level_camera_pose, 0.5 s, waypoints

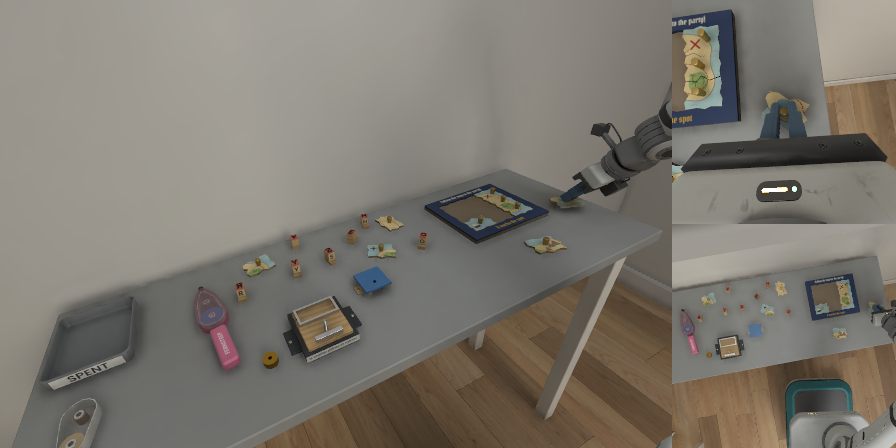R 540 434 734, -23 81 53, 92 1 39, 11. Camera 465, -5 53 84, 100 9 0
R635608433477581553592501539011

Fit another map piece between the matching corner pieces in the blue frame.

R617596431469581549585500552000
